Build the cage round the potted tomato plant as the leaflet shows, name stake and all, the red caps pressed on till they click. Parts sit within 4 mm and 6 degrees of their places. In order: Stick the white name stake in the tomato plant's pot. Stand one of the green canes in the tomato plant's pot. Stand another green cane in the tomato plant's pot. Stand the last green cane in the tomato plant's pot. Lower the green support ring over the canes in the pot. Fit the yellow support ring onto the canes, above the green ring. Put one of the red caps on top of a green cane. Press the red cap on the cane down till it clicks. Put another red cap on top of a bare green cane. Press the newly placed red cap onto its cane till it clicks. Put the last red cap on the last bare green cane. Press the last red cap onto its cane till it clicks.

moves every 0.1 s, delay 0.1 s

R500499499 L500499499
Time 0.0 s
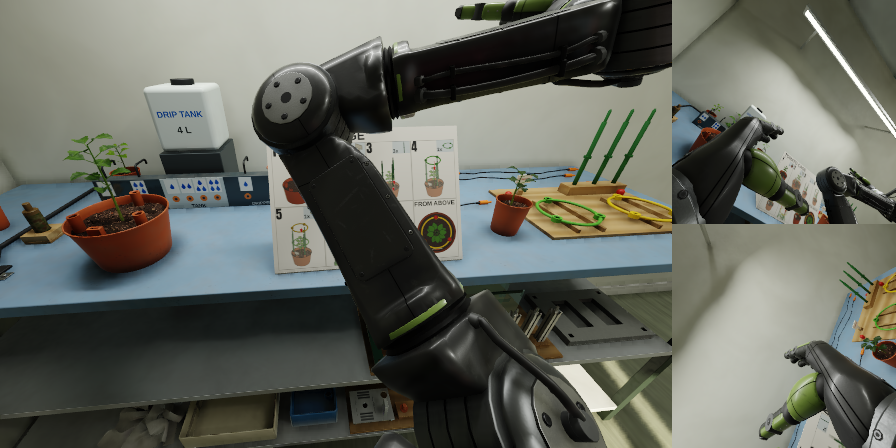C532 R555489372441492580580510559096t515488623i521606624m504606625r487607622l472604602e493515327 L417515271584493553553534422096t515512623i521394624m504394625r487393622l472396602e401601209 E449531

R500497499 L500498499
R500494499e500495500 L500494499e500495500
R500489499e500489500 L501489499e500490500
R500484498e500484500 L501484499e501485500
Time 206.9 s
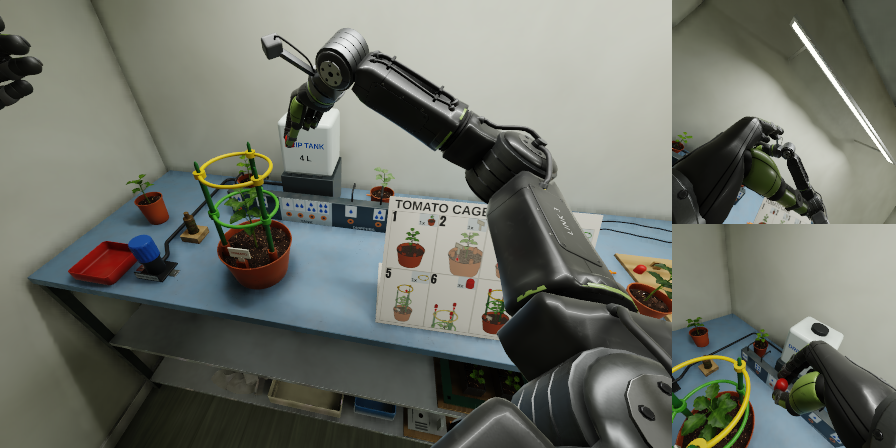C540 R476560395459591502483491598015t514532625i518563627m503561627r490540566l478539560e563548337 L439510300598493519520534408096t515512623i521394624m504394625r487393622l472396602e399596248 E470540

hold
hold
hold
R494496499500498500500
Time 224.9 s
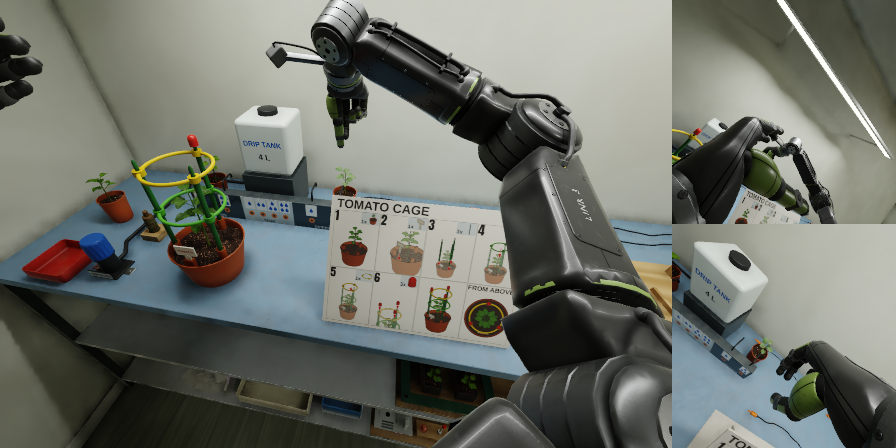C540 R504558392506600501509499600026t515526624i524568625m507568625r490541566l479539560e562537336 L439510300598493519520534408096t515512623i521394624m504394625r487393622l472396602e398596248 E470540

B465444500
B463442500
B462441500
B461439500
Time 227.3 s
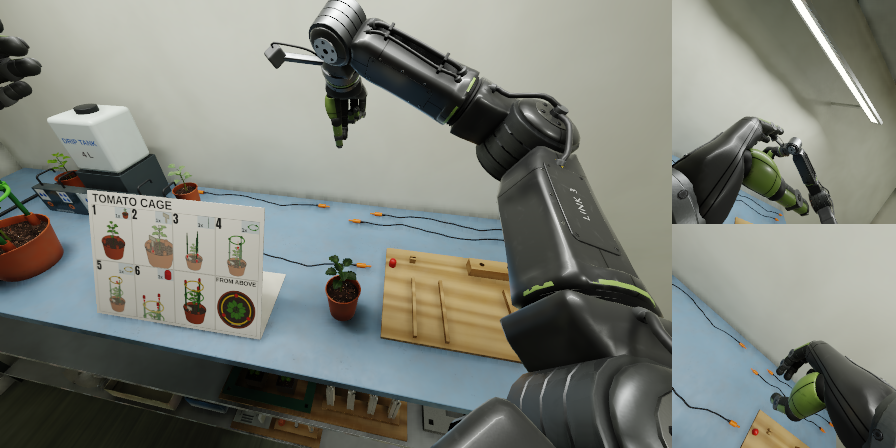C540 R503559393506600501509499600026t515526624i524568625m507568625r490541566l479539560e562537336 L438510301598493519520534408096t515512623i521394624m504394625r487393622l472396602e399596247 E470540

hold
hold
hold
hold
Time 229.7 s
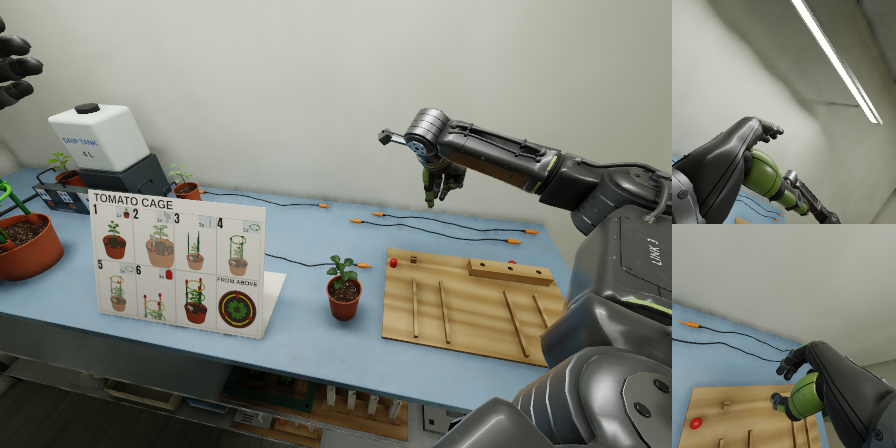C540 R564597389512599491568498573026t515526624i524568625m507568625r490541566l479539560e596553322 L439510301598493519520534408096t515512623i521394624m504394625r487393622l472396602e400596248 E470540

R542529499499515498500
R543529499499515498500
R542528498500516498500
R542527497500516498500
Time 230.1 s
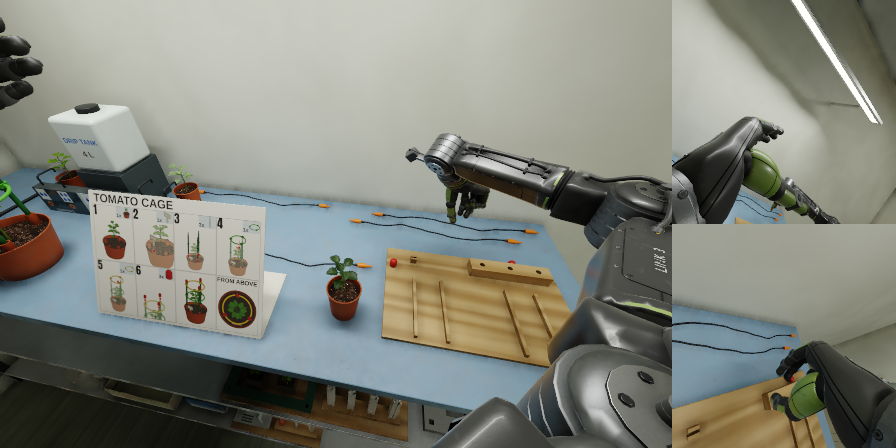C540 R583611389512598487583497556026t515526624i524568625m507568625r490541566l479539560e600556319 L439510301598493519520534408096t515512623i521394624m504394625r487393622l472396602e400596248 E470540

R542526496500516498500
R542524495500516498500
R543522493500516498500e500502501
R543521492499516497500
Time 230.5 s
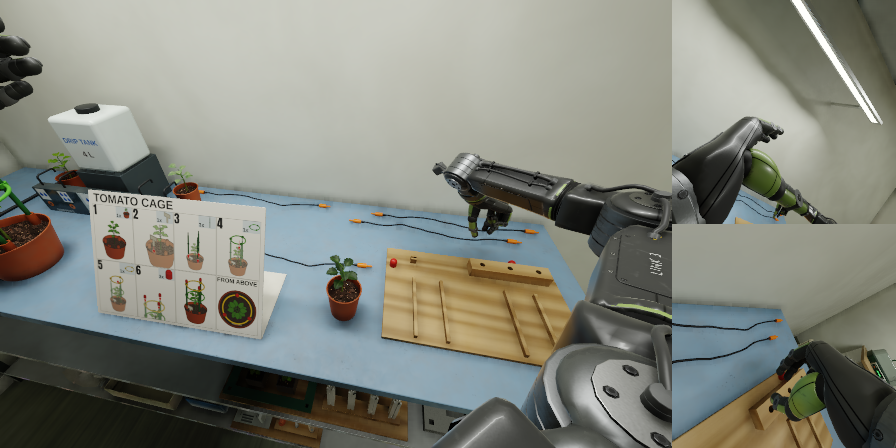C540 R602622388511598484594495534026t515526624i524568625m507568625r490541566l479539560e602559317 L439510301598493519520534408096t515512623i521394624m504394625r487393622l472396602e400596248 E470540

R541518491499515498500
R539516489500514498500
R531511490500511498500
R521506493500508499500
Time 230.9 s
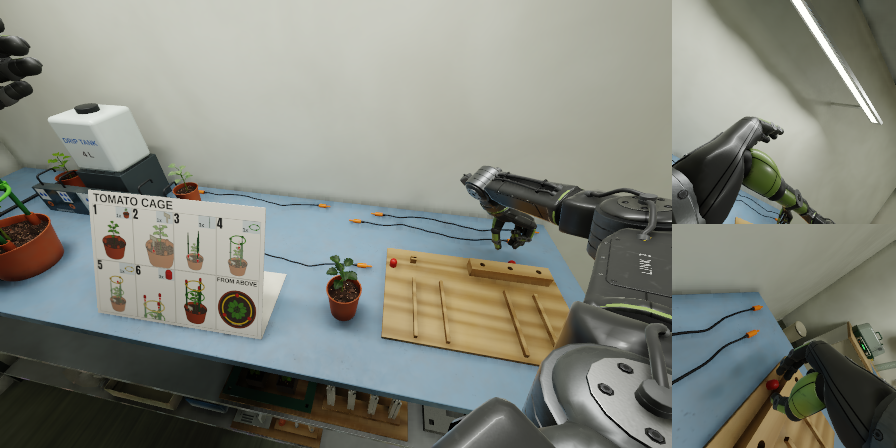C540 R619630384510598481599492513026t515526624i524568625m507568625r490541566l479539560e601560317 L439510301598493519520534408096t515512623i521394624m504394625r487393622l472396602e399596247 E470540

R511502496500504499500
hold
hold
hold
hold
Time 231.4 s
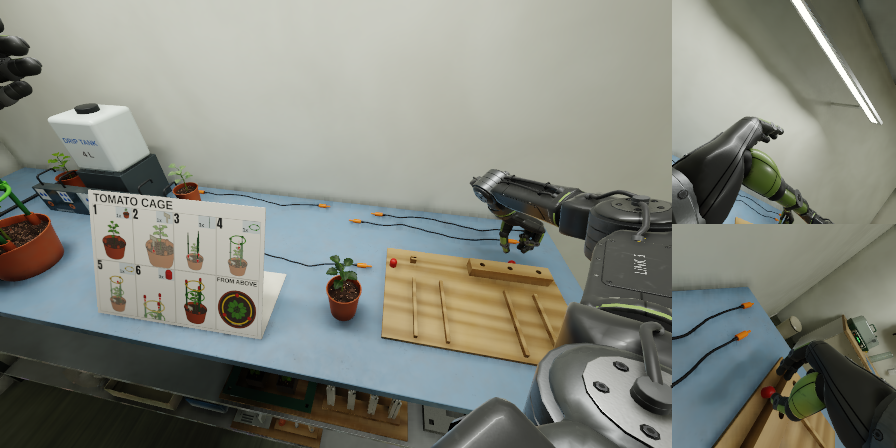C540 R624632383510597480599491508026t515526624i524568625m507568625r490541566l479539560e601561318 L438510301598493519520534408096t515512623i521394624m504394625r487393622l472396602e399596248 E470540

hold
R499498498
hold
hold
R499498499
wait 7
R500503497500502500500
R500508496500503500500
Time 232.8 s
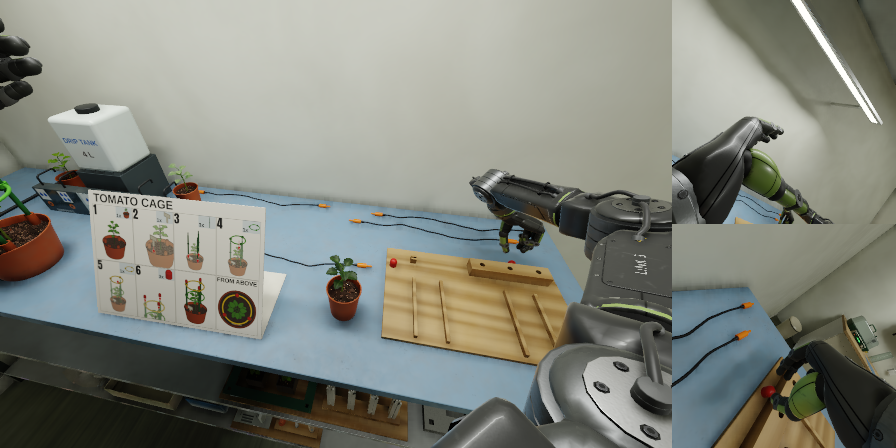C540 R623632383510597480599491508026t515526624i524568625m507568625r490541566l479539560e601561318 L439510301598493519520534408096t515512623i521394624m504394625r487393622l472396602e399596248 E470540

R500513495500504500500
R500516494501503501500
R500515495501502501500
R501513495500501500500
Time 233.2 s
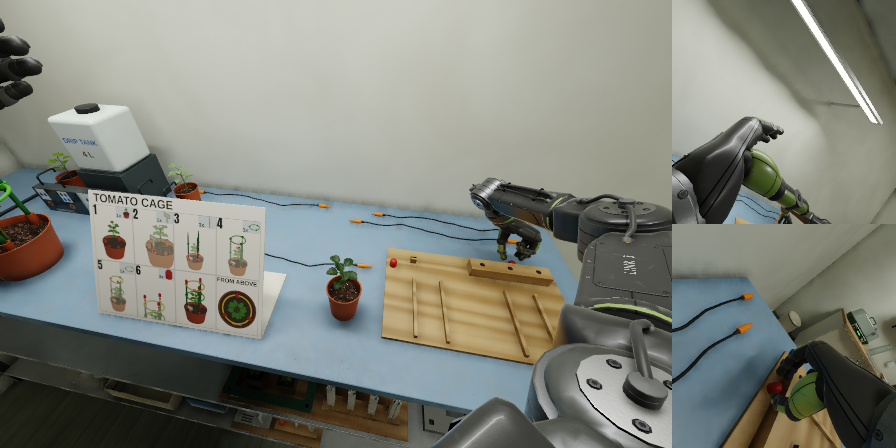C540 R623638381509598480600492503026t515526624i524568625m507568625r490541566l479539560e599563319 L439510301598493519520534408096t515512623i521394624m504394625r487393622l472396602e399596247 E470540

R500510496
R500506497
R500502498
hold
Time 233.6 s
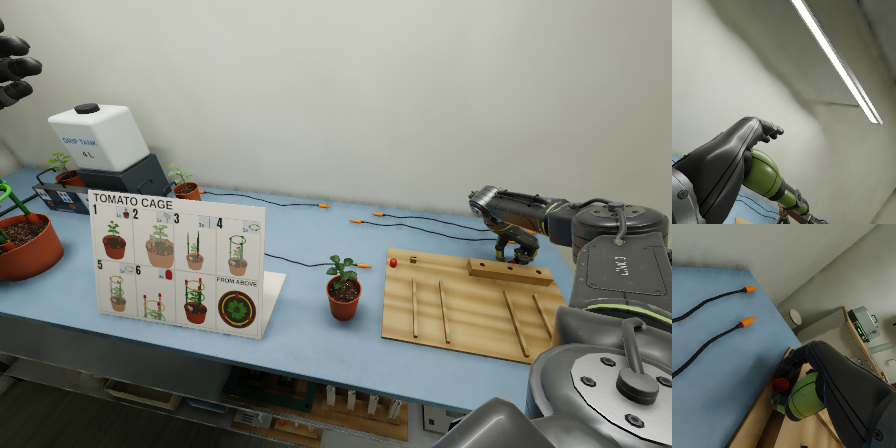C540 R624643380509597479600492502026t515526624i524568625m507568625r490541566l479539560e598565319 L439510301598493519520534408096t515512623i521394624m504394625r487393622l472396602e399596248 E470540

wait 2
Rt500505501i498497501m498497501
hold
Rt500506500
Rt501504500i500497500m499497501
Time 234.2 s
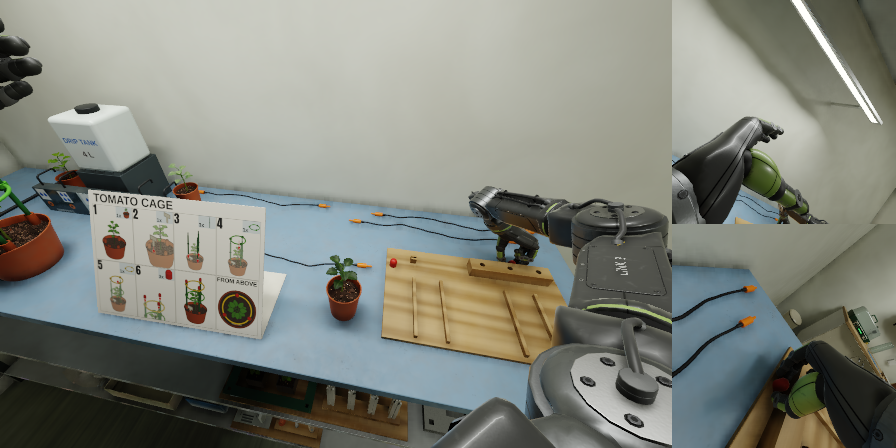C540 R624643380509597479600492502021t515530625i522566626m505566626r490541566l479539560e598565319 L439510301598493519520534408096t515512623i521394624m504394625r487393622l472396602e399596248 E470540

Ri500497500m499497501
Rt500502500i500497500m499497500
Rt500503499i499497500m499497500
Rt500504499i500497500m499497500
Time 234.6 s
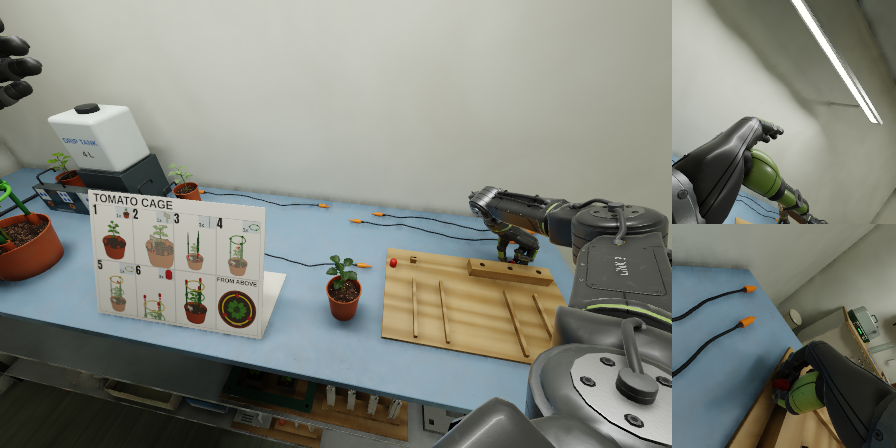C540 R624643380509597479600491502015t516533625i522562626m504563627r490541566l479539560e598565319 L439510301598493519520534408096t515512623i521394624m504394625r487393622l472396602e399596248 E470540

Rt500505499i500497500m500497500
Rt499506499m501496500
Ri499497499m501496499
Rt499505498i499496499
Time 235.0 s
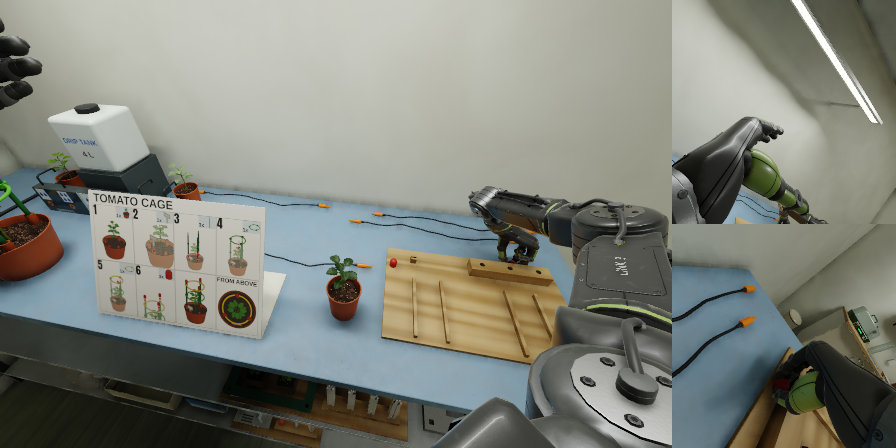C540 R624643380509597479600491502012t516534625i522561627m503562628r490541566l479539560e598565319 L439510301598493519520534408096t515512623i521394624m504394625r487393622l472396602e399596248 E470540

L500499498
R499495499
R499491499
R497484500500499500500
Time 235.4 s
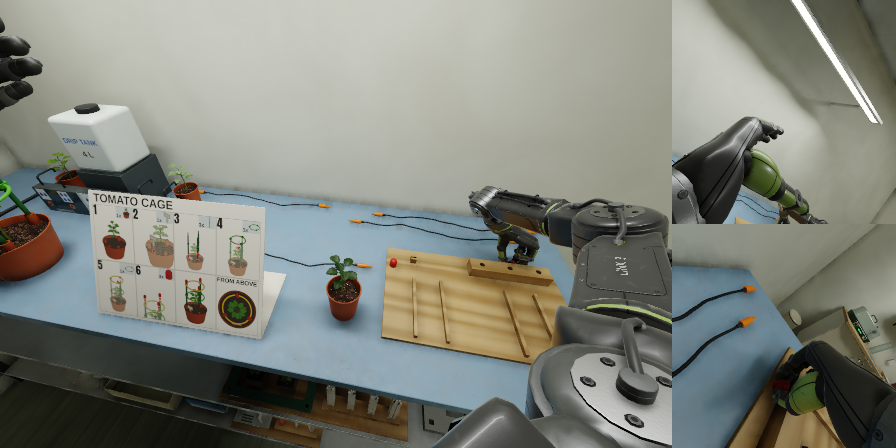C540 R624642380509597479600491502012t515533624i521559626m503562628r490541566l479539560e598565319 L439510301598493519520534408096t515512623i521394624m504394625r487393622l472396602e399596248 E470540

R494477502500498500500
R485472506500495500500
R476470511500491500500
R468470515500488500500
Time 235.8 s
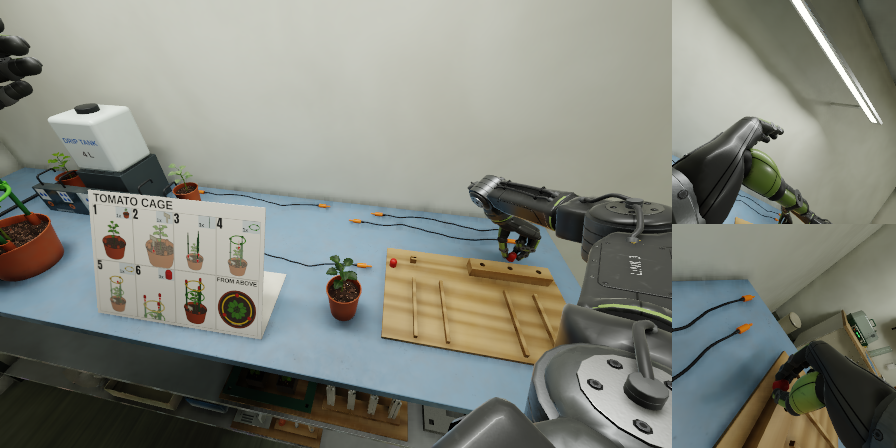C540 R620634382510597480599492506012t515533624i521559626m503562628r490541566l479539560e600562318 L439510300598493519520534408096t515512623i521394624m504394625r487393622l472396602e399596248 E470540

R463470516500486500500
R461471515500486500500e493492507
R461472514500486500500e492492507
R460473513500485500500e491493508
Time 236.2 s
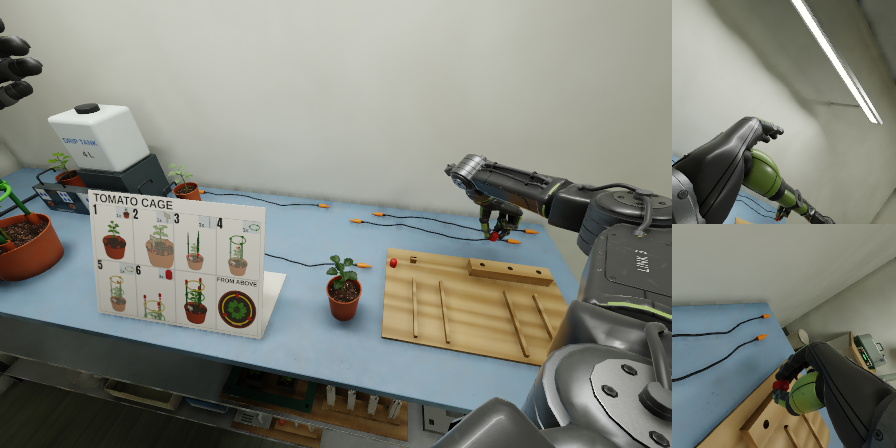C540 R606622389513597482596492525012t515533624i521559626m503562628r490541566l479539560e599559320 L439510301598493519520534408096t515512623i521394624m504394625r487393622l472396602e400596247 E470540

R459473511500484500500e491494508
R456473510501483500500e491494508
R455473508501483500500e489495509
R453473506500483500500e488495509
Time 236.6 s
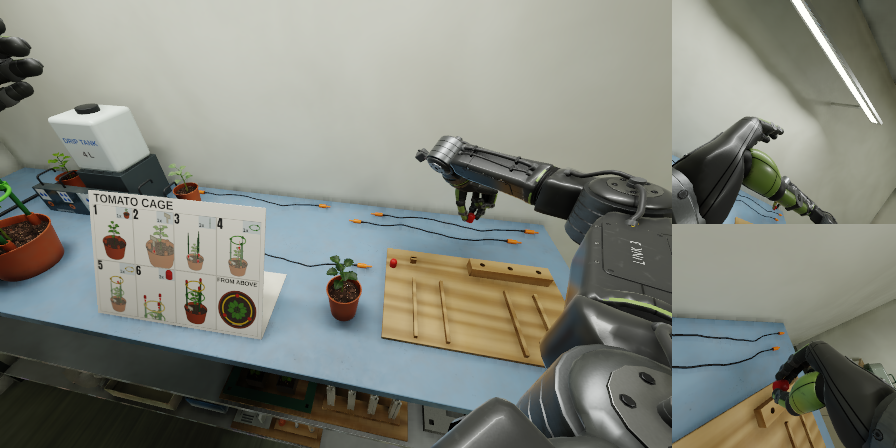C540 R588611395517597486588491547012t515533624i521559626m503562628r490541566l479539560e595556323 L439510300598493519520534408096t515512623i521394624m504394625r487393622l472396602e400596247 E470540

R453474504500482500500e487493509
R452475502500482500500e487493509
R453477499500482500500e486492509
R452478497500482500500
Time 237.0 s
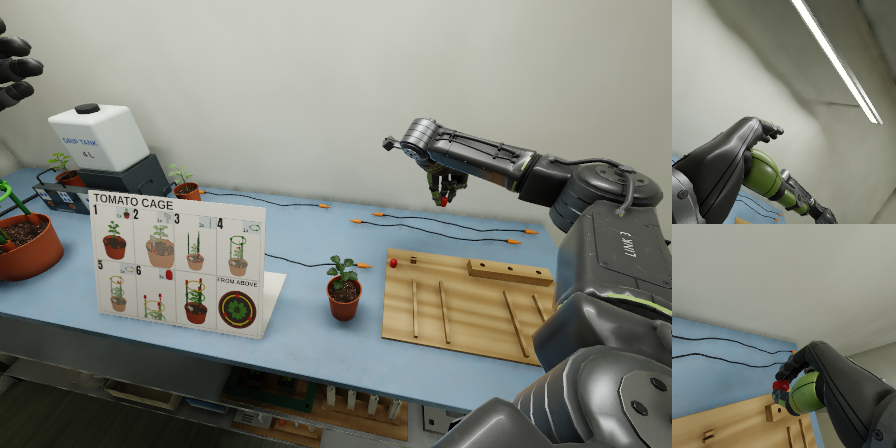C540 R568600398521597491572491569012t515533624i521559626m503562628r490541566l479539560e590554326 L439510300598493519520534408096t515512623i521394624m504394625r487393622l472396602e400596247 E470540

R451478496500482500500
R451478495500483500500
R452479494500484500500
R453481492500484500500
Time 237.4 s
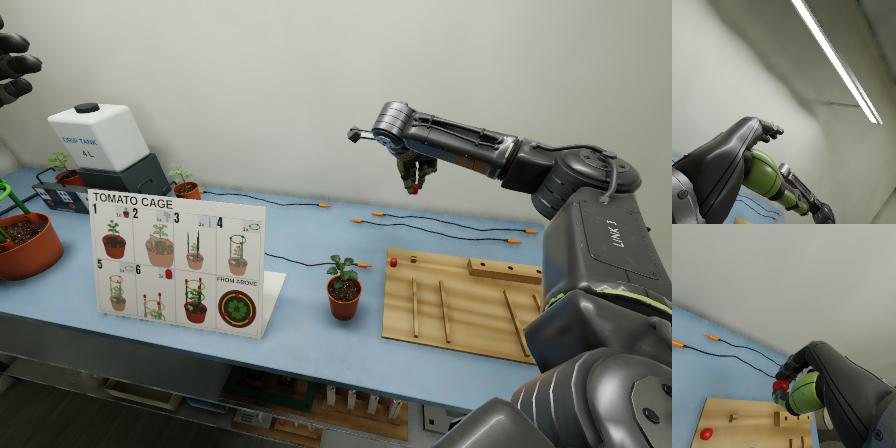C540 R547591397523597496551491585012t515533624i521559626m503562628r490541566l479539560e584550330 L439510300598493519520534408096t515512623i521394624m504394625r487393622l472396602e400596248 E470540

R455482491500485500500
R455483490500485500500e480491508
R455482490500486500500e480490507
R455482489500486501500e478491507
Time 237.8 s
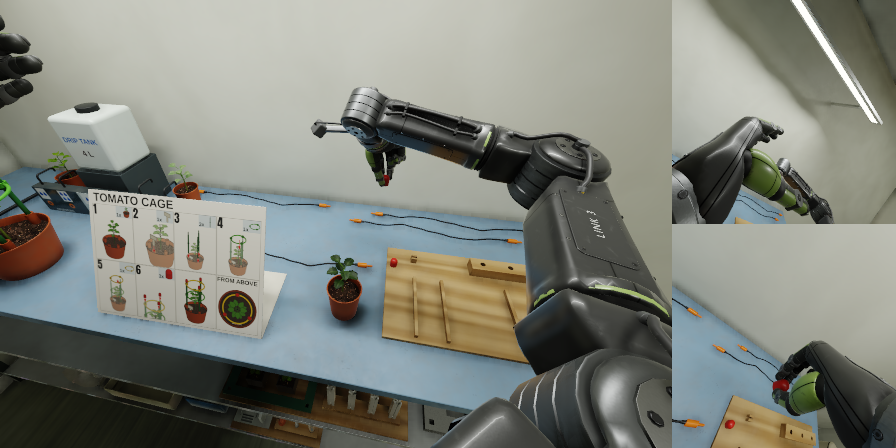C540 R527583394523597502530491595012t515533624i521559626m503562628r490541566l479539560e576547333 L439510301598493519520534408096t515512623i521394624m504394625r487393622l472396602e400596248 E470540

R454483489500486500500e475492507
R453482488500486500500e474491506
R452482488500486500500e473490505
R453482487500486500500
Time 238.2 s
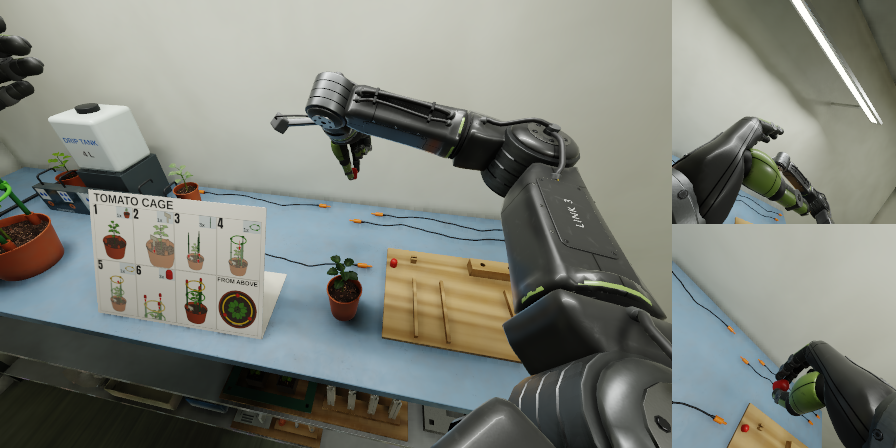C540 R507576390522597506510491599012t515533624i521559626m503562628r490541566l479539560e566543336 L439510300598493519520534408096t515512623i521394624m504394625r487393622l472396602e400596248 E470540

R454482487501487501500
R455483488500488501500
R456483488500488500500
R455482488500488500500e466490499
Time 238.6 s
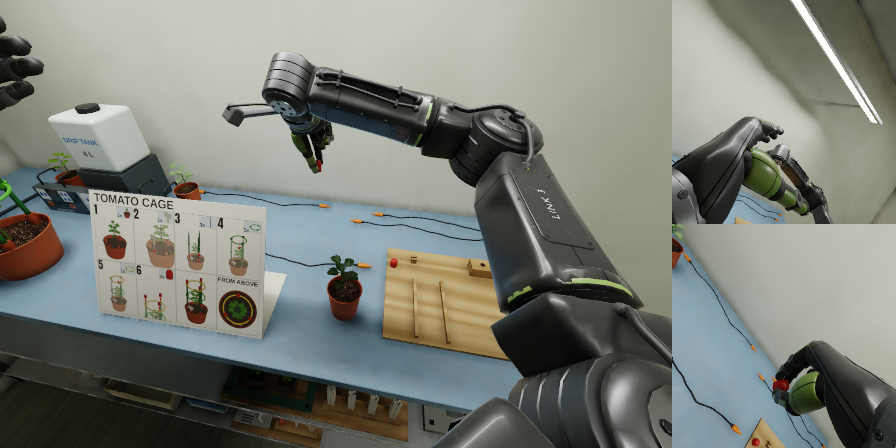C540 R487569385520597511490491599012t515533624i521559626m503562628r490541566l479539560e553540338 L439510300598493519520534408096t515512623i521394624m504394625r487393622l472396602e400596248 E470540

R454481487500488500500e465489497
R453481487501488500500e464489495
R453481487501488501500e463489493
R453481487500488501500e462490491
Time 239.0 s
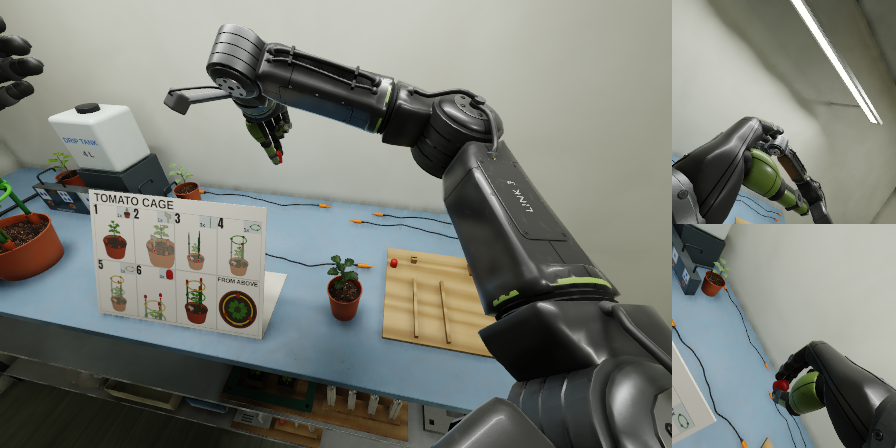C540 R467562380519597514472491596012t515533624i521559626m503562628r490541566l479539560e538535336 L439510300598493519520534408096t515512623i521394624m504394625r487393622l472396602e400596248 E470540

R454481488500489500500e460490488
R454481488500489500500
R456481489501490501500
R463484490501492501500
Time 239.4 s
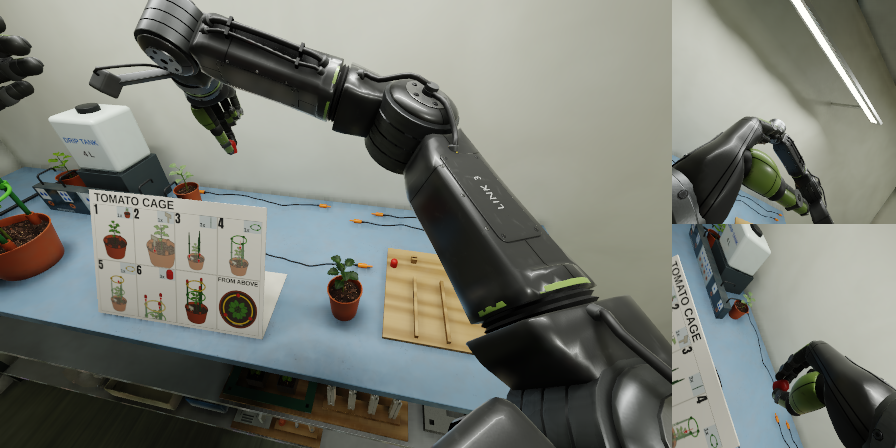C540 R446554376516597517457492590012t515533624i521559626m503562628r490541566l479539560e522530331 L439510300598493519520534408096t515512623i521394624m504394625r487393622l472396602e400596248 E470540

R473487492500494501500
R485492496500496501500
R494495498
hold
